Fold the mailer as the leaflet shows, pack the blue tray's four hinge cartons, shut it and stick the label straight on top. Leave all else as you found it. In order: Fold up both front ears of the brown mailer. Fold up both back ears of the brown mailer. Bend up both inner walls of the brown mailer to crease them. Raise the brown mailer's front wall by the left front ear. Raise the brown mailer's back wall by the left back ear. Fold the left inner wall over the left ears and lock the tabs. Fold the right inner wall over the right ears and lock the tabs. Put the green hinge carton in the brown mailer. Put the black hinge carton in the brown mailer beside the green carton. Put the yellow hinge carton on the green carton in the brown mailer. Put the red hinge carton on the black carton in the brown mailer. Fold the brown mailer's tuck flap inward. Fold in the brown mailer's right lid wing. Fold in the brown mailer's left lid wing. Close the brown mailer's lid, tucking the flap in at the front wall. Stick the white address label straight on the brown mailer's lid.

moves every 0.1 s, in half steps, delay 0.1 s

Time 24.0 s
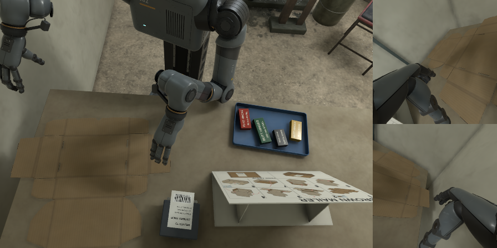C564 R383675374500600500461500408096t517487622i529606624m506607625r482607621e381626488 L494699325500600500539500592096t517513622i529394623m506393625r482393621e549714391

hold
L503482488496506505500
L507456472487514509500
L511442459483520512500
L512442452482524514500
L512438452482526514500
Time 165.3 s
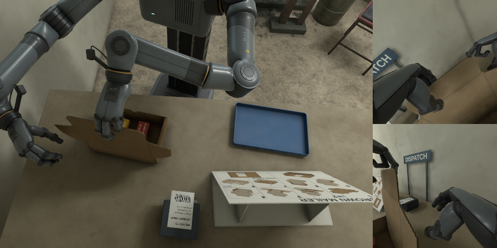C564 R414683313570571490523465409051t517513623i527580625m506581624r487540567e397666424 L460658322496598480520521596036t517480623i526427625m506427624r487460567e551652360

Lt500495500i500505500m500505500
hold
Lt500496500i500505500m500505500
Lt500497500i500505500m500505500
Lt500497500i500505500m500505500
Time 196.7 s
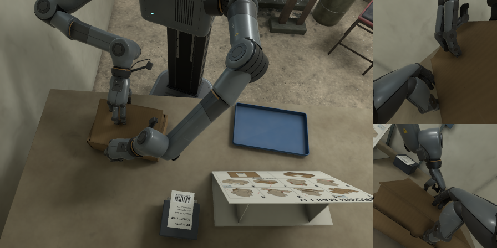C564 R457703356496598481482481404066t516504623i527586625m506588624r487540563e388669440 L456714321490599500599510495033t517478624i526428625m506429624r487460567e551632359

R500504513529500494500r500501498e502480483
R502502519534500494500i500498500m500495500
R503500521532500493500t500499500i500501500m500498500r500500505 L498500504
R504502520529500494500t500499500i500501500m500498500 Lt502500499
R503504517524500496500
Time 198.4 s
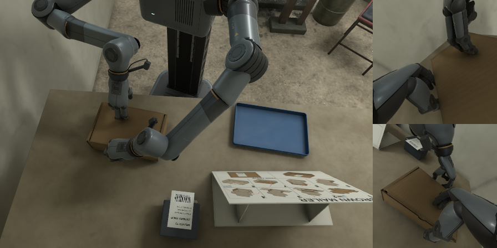C564 R458704364504598518481519404064t516507623i527587625m506587625r487540567e389665435 L455714321490599501599510495033t517478624i526428624m506429624r487460567e550632359

R499510506m500500499
hold
hold
R500498500m500501500 L500498500
R500480500 L500488496
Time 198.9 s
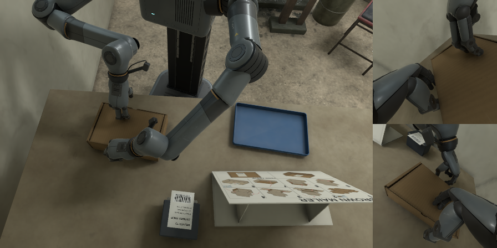C564 R458706365504598522482522404064t516507623i527588625m506587624r487540567e389665435 L455714321490599501599510495033t517478624i526428624m506429624r487460567e550632359

R498462499500498500500t500503500i500497500m500497500 L497472492
R487458498496488498500t500509500i499492500m500491500 L486444491
R477466498490480497500t500512500i499488500m500488500 L479428492
R468482498486474498500t500512500i499488500m500488500 L482448496t499500500
R464492496486470498500t500510500i499489500m500490500
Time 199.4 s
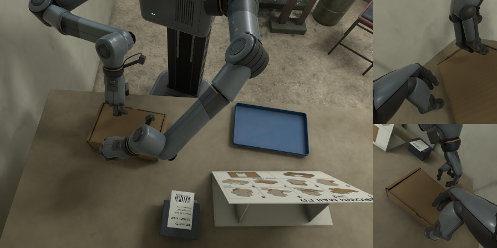C564 R456698364504598519489519402050t516513623i527580625m506579624r487540567e387662437 L453704319489599501599511495033t517478624i526428624m506429624r487460567e549627360

R463500493487470496500t500502500i500499500m500499500 L500500500
R463500493487470496500t500498500i500499500m500499500
R464500496486470498500t500502500i500498500m500498500
R464500496484470497500t501505499i500495499
R464502496487470496500t500502500i500498500m500499500
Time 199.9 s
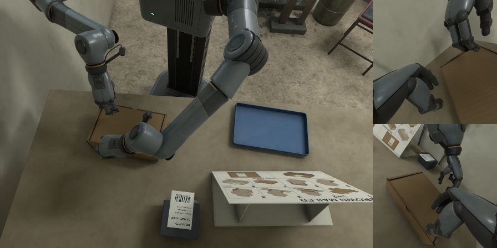C564 R445697363502600505520505402034t517521624i526571625m506571624r487540567e380658454 L452702319489599501599511495033t516478624i526428624m506429624r487460567e548626361

R462502495487470496500t500502500i500499500m500499500
R463502493486470498500t500507499i500497500m500497499r500500498
R462504495486470498500t500501500i500499500m500499500r500499500e492474536
R464502496487470496500t500505499i500497499m500497499r500500499
R464502496487472496500t500497501i500502500m500501501r500500501
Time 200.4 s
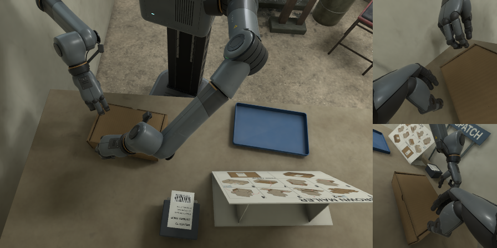C564 R435698361506600493547491412025t517526623i525568624m506568624r487540566e377652464 L452702319489599501599511495033t516478623i526428624m506429624r487460567e548626361

R478500496490482497500
hold
Rm500501500
hold
hold
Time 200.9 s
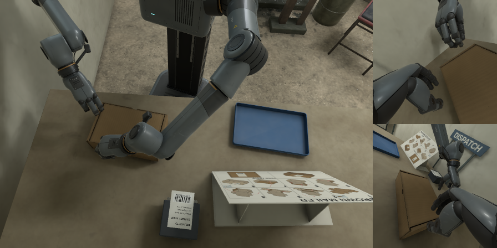C564 R432698360508599488556486418029t517524624i526570624m506569625r487540566e377651466 L452702319489599501599511495033t516478624i526428624m506429624r487460567e548626361

hold
R500496500 L500496500
R500488500e500486500 L500488500e500484500
R500474500e500472500 L500474500e500470500
R501462503e500460500 L500460500e500460500
R501452503e500454500 L502452501e502454501
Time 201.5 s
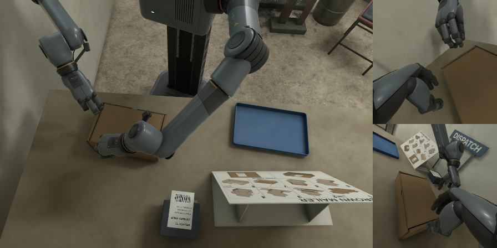C564 R432694360508599489556486418029t517524624i526570624m506570625r487540566e377646466 L452698319489599501599511495033t516478624i526428624m506429624r487460567e548620361

R500442500e500448500 L500442500e502446501
R500446500e500450500 L500446500e501448503
R500452500e500454500 L500452500e500454500
R500456500e500456500 L502456501e502456501
R500460500e500458500 L500460500e500458500
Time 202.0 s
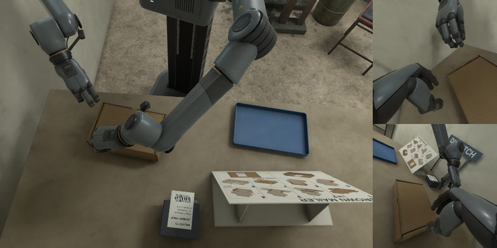C564 R432680360508599489556486418029t517524624i526570624m506570625r487540566e377633466 L452684319489599501599511495033t516478624i526428624m506429624r487460567e548607361

R500458500e500458500 L500458500e500458500
R500456500e500456500 L499456502e500456500
R500454500e500454500 L500454500e500454500
R502456501e500456500 L500456500e500456500
R500456500e500456500 L500458500e500456500
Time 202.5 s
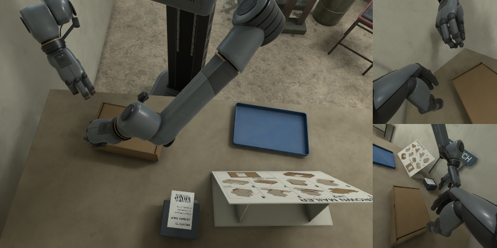C564 R432670360508599489556486418029t517524624i526570624m506570625r487540566e377623466 L452673319489599501599511495033t516478624i526428624m506429624r487460567e548597361

R500464500e500458500 L500464500e500460500
R500476500e500468500 L500476500e498470499
L500490500e498486499
R500498500 L500498500e502496501
Le502500501
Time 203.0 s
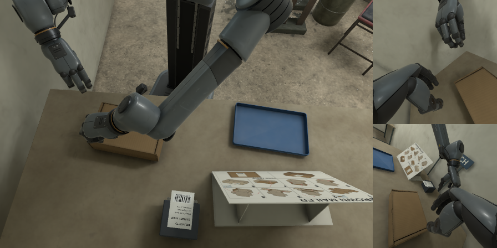C564 R432662360508599489556486418029t517524624i526570624m506570625r487540566e377614466 L452665319490599501599510495033t516478624i526428624m506429624r487460567e548589361

hold
hold
L510500498500484504500
L523506493501470507500
L542514487500464509500
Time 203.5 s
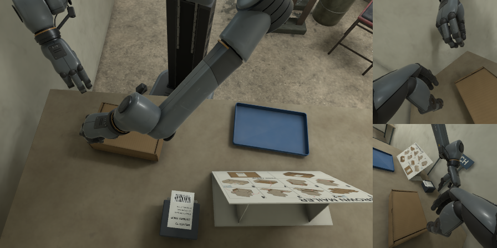C564 R432662360508599489556486418029t517524624i526570624m506570625r487540566e377614466 L453666318488599500599512503033t516478623i526428624m506429624r487460567e552588361

L557520479499464511500
L570524474498466513500
L576526472498466513500
L578526471498466513500
L577526473497466510500
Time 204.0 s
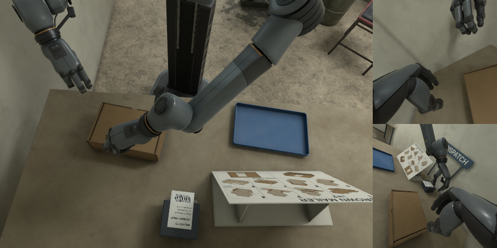C564 R432662360508599489556486418029t517524624i526570624m506570625r487540566e377614466 L468671312479598494593521531033t516478623i526428624m506429624r487460567e568592362

L577524473497464510500
L572522475497464510500
L569520476498464508500
L565518476499464506500
L561516478497464505500
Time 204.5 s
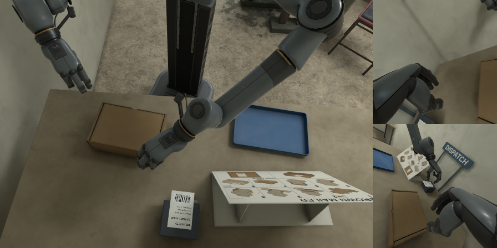C564 R432662360508599489556486418029t517524624i526570624m506570625r487540566e377614466 L490677304474595484573530562033t516478623i526428624m506429624r487460567e590603369

L559516479497464505500
L556514480497464505500e527516517
L553512481498464504500
L553510483498464504500
L550510484500464504500
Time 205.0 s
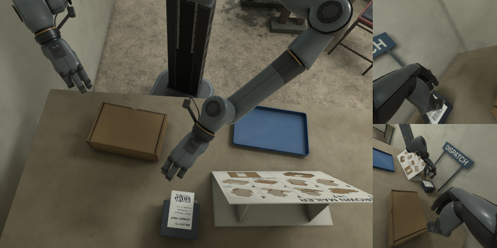C564 R432662360508599489556486418029t517524624i526570624m506570625r487540566e377614466 L506681298477594474547534582033t516478623i526428624m506429624r487460567e597607374

L546508482501464503500
L546510482499464502500
L543512485500464500500e497500496
L539514488502466501500
L523508493500478500500
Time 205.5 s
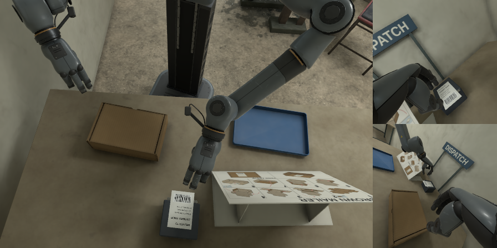C564 R432662360508599489556486418029t517524624i526570624m506570625r487540566e377614466 L518684293484593468516535592033t516478623i526428624m506429624r487460567e598608375

L508504497
hold
hold
hold
hold
L494518504488500503500
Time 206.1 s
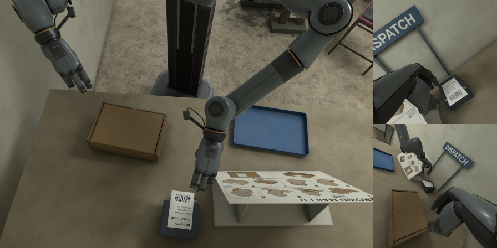C564 R432662360508599489556486418029t517524624i526570624m506570625r487540566e377614466 L521685293486593467510535593033t516478623i526428624m506429624r487460567e598609375

L487536509472502507500
L483546512465502508500
L484546510465502508500
L482546509465502508500e475560497
L482546509465502508500
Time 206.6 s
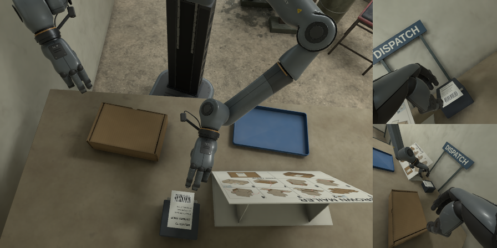C564 R432662360508599489556486418029t517524624i526570624m506570625r487540566e377614466 L517695294481579442508561579033t516478624i526428624m506429624r487460567e594624375

L481552507465502508500
L482560500470502508500
L483552481480500504500
L487538463493500501500
L491520458
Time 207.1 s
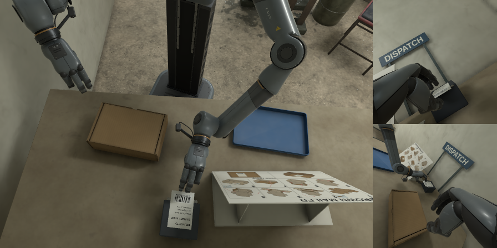C564 R432662360508599489556486418029t517524624i526570624m506570625r487540566e377614466 L512708289477563426505577564033t516478624i526428624m506429624r487460567e582640374

L493506463500500500500
L495498478
hold
hold
Lt500497500i500502500m500503500
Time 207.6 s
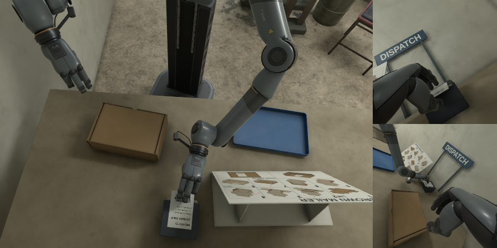C564 R432662360508599489556486418029t517524624i526570624m506570625r487540566e377614466 L511709284477563426505577564033t516478624i526428624m506429624r487460567e579642374

Lt500495500i500504500m500505500
Li500504500
Lt500496500i500504500m500505500
Lt500496500i500504500m500505500
Li500504500m500505500
Lt500496500i500504500m500505500
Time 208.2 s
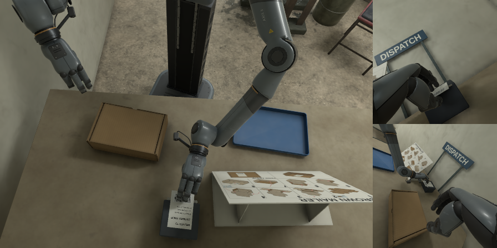C564 R432662360508599489556486418029t517524624i526570624m506570625r487540566e377614466 L511709284477563426505577564020t517471624i525434625m506436625r487460567e579642374

Lt500496500i500505500m500505500
Lt500496500i500505500m500505500
Lt500496500i500505500m500505500
Lt500496500i500505500m500505500
Lt500496500i500505500m500505500
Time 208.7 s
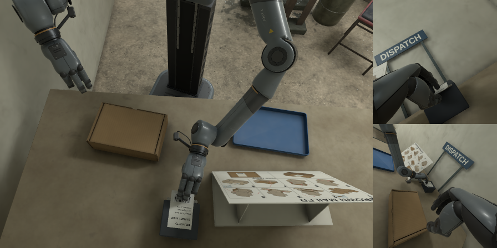C564 R432662360508599489556486418029t517524624i526570624m506570625r487540566e377614466 L511709284477563426505577564009t517467624i525440625m506443625r487460567e579641374

Lt501500500i500505500m500500499
Lt500501500i500505500m500500499
Lt500497499i500501499m500503498
Lt500492498i500501499m500506499r500500499
Lt501487496i500502498m500507498r500500497
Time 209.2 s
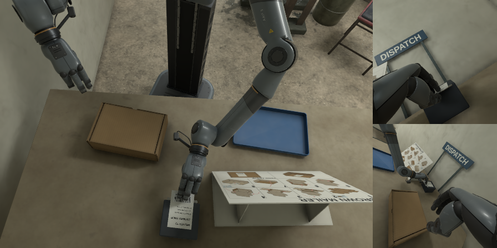C564 R432662360508599489556486418029t517524624i526570624m506570625r487540566e377614466 L511709284477563426505577564005t517466624i524446625m506444625r487460567e579641374

Lt501491498i500502499m500506498
L500504500t501494498r500500497
L500494504i500503499m500507497r500500497
L501480512t501494498e515480496
L502458523t501493498i500504499m500507497r500500497
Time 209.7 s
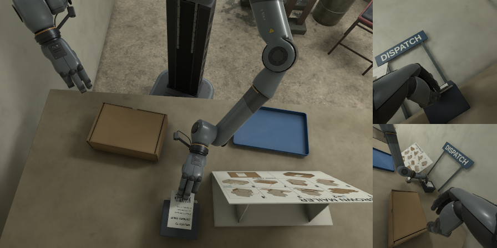C564 R432662360508599489556486418029t517524624i526570624m506570625r487540566e377614466 L511707285477563426505577564000t517461623i524446624m506445625r487460562e581640373

L505436531r500500497
L505418522i500504498m500503498
L502410510i500505498m500503499r500499498e541448502
L499418502t500493498r500499498e528450498
L498436499
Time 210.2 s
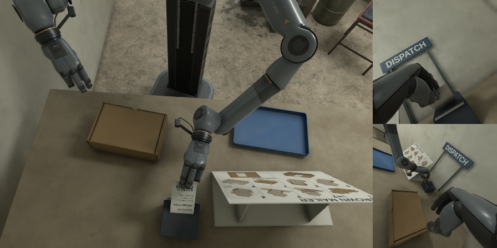C564 R432662360508599489556486418029t517524624i526570624m506570625r487540566e377614466 L512688290477563426505577564000t517460622i524446624m506448624r487459558e591627374

L498464499
Lm500504498r500499499
hold
L501500498
hold
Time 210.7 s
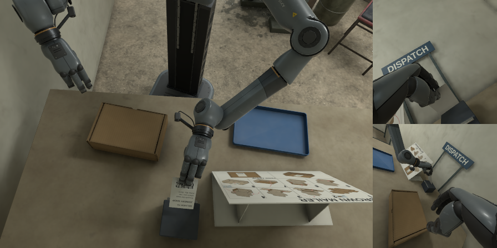C564 R432662360508599489556486418029t517524624i526570624m506570625r487540566e377614466 L512681290477563426505577564000t517460623i524446624m506448625r486458557e593625374

hold
hold
L501500498
hold
L500500500
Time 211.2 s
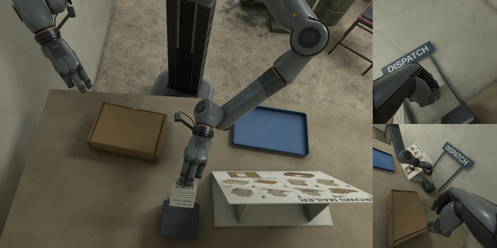C564 R432662360508599489556486418029t517524624i526570624m506570625r487540566e377614466 L512681290477563426505577564000t517460623i524446624m506448625r486458557e593625374

hold
hold
R495514491503486504500 L470494530498502499500
R489532477506472505500 L441488558498504499500
R484550464506468505500 L428490572496504498500e477518491
R478568454506466505500 L426494571496504498500e472520489
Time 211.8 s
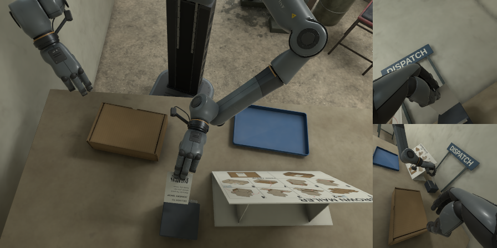C564 R430666357507599492566490426029t517524624i526570624m506570625r487540566e378619459 L504680298476563426507577563000t517460623i524446624m506448624r486458557e590627373

R474576448505466507500 L426496571496504498500e468524489
R475576446504468506500 L428494572496504498500e464530492
R476574449503468508500 L430494573498504499500e460530492
R476572453503468508500 L431496574498504499500e457530493
R481558462502466510500 L429496574498504499500e450532494
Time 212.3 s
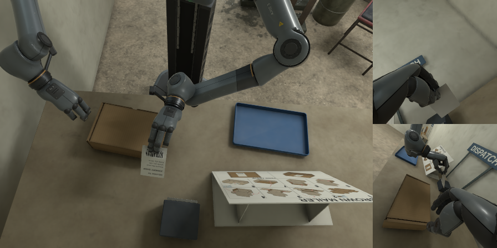C564 R423686343503600499586497449029t517524624i526570624m506570625r487540566e388630438 L484679317474561425510579561000t517460623i524446624m506448624r486458557e580635371

R486540473502470510500 L430496573499504497500e446534496
R494520486501482507500 L429496574501504498500e443536499
R497506496501494503500 L430500573501504498500e439536502
L430502571502504496500e437532503
L436506565502504496500e439528506
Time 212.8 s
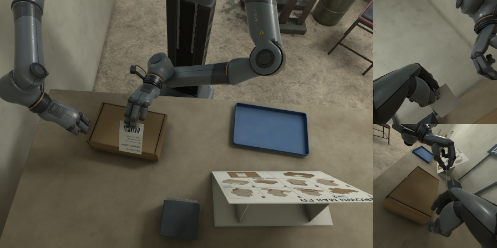C564 R421694338498600501594502465029t517524624i526570624m506570625r487540566e393631430 L467679335473562426514578561000t517460623i524446624m506448624r486458557e568642370

L449512551502504496500e449524509
L465516536
L482512520503502499500
hold
hold
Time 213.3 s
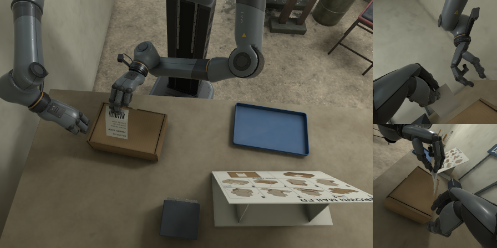C564 R421694339498600501594502465029t517524624i526570624m506570625r487540566e393631430 L455682347473564428518577562000t517460623i524446624m506448624r486458557e556649373

L500500500500500500500
L500502500
L500510500500498500500
L497522501499498502500
L497534501
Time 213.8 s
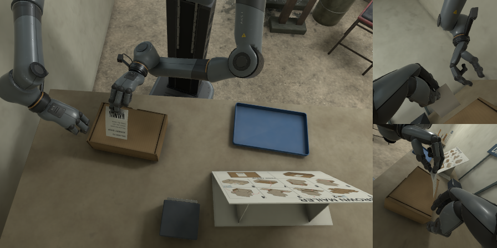C564 R421694339498600501594502465029t517524624i526570624m506570625r487540566e393631430 L455683347473564428517577562000t517460623i524446624m506448624r486458557e555650373

L500540500
L502538505i500506498m500503499e492510507
R506500501 L504534511
R538500505 L503534517
R573500510 L503538521
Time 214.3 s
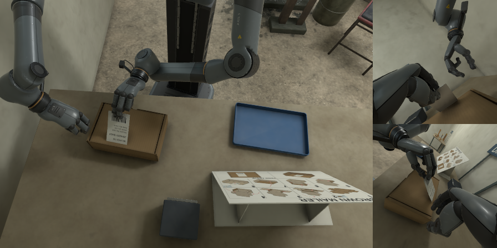C564 R422694339498600501594502465029t517524624i526570624m506570625r487540566e393632430 L455693348473563427516577561000t517460623i524447624m506447625r486458557e553654376

R592502511 L506538525
R594504507 L507536528
R592510502 L504532524
R583514498 L503528517e493510510
R553510496 L501516507e494502504
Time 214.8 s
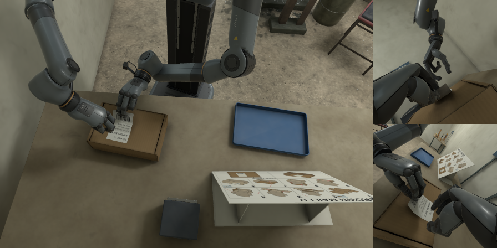C564 R443695340498600501594502465029t517524624i526570624m506570625r487540566e395634429 L456702354473563427516577561000t517460623i524447624m506447625r486458557e552658380

R519504498 Le498500499
hold
hold
hold
hold
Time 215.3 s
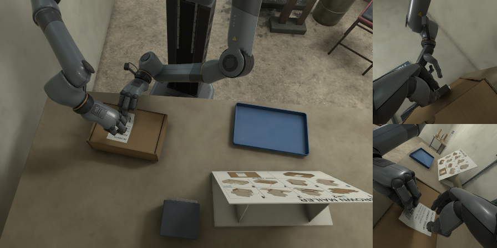C564 R450697340498600501594502465029t517524624i526570624m506570625r487540566e397636427 L456704355473563427516577561000t517460623i524447624m506447625r486458557e552659381

R509526509
R519550516e506516505
R517550515
R507536508
R501528503
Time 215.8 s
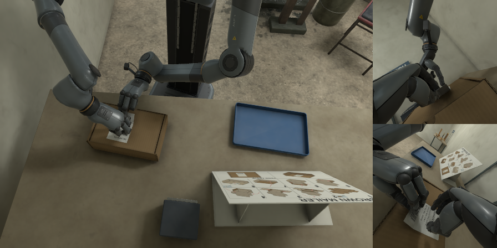C564 R453705342498600501594502465029t517524624i526570624m506570625r487540566e399639428 L456704355473563427516577561000t517460623i524447624m506447625r486458557e551658381

R499524502
R497518501
Ri500501501 L500498504t501491497
hold
Rm500501501
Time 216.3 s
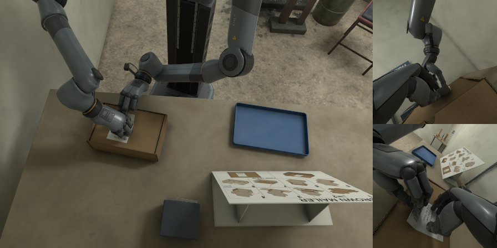C564 R453708342499600500594501465029t517524624i525569624m506569624r487540566e400640428 L456705355474563427516577561000t516461623i524448624m506448625r486458557e551658381

Ri500502501 L499494502t501493498i500504499
R496520503 L498490499t500498500i500501500m500501500
R496524503i500503501m500502501 L497484496t500501500i500499500m500499500
R496526503501500503500 L498484499t500501500i500498500m500498500
Rt500501499 L499488502t500500499i500497500m500497500
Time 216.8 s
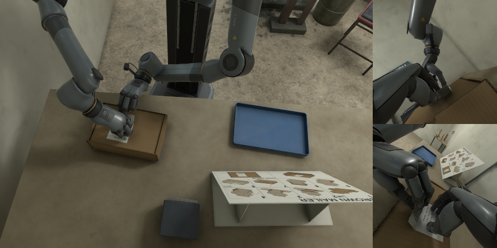C564 R454708342499600500594501465028t517523624i525568624m506569624r487540566e400640428 L456703354474564427516577561001t516465624i524447624m506448625r486458557e552658380

Ri500504501 L498490504t500499499i500497500m500497500
Rm500503501 L499492506t501501498i501494500m500492500r500501502
Ri500505501 L500494509t501505498i501491501m500489500r500501505
Rt500501500m500504502 L501496512t501504498i501491501r500502506
Ri501506501 L500494513502500501500t501502498r500502506
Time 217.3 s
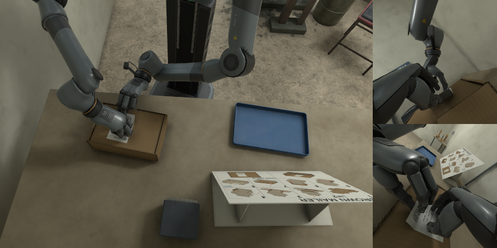C564 R454708342500600500594500465028t517524623i525568624m506568624r487540566e400640428 L456702355474563427516577561019t516474624i525439624m506438625r487459560e552658380

L500494513r500501505
Rt500502501i501506502m500505503 L499494515r500500504
Ri501507502 L500494518t501498499
L500494518t501497499
Rm500505502 L500496513t500497500
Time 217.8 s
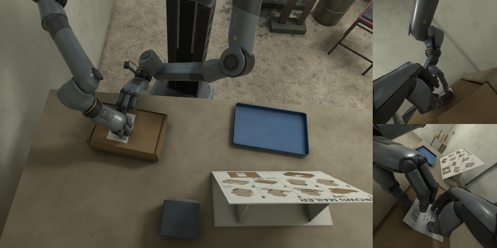C564 R453708342499600499594501465027t517525624i525568625m506569624r487540566e400640428 L456702358473563427516577561024t517475623i525435625m506435625r487460566e552659381

Ri501507501m500505502 L501502503t499498501
Rt500499500 L501502503
L502502505
L502502510
Ri501507501 L501502516
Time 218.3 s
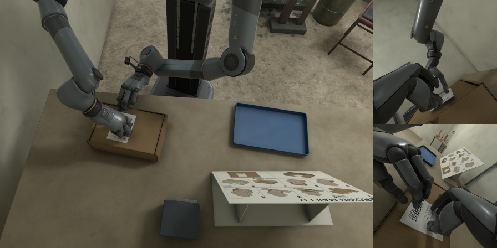C564 R453708342499600499594501465027t517525624i526569625m506569624r487540566e400640428 L457701361473564428516577562021t517472623i525435625m506435625r487460566e552659382

Rt500498500 L502502519e496504503
Ri501508501m500505502 L502502510e496500498
hold
L500502496
Rt500498500
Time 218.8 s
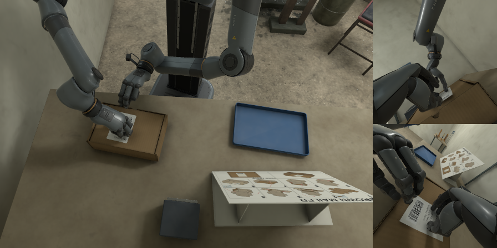C564 R453708342499600499594501465028t517525623i526569624m506569624r487540566e400641428 L458701364473564428516577562021t517472623i525435625m506435625r487460566e552660382

Ri501508502
Rt500497500m500506503
L498504495
L497506492
Rt500501500i501509501
hold
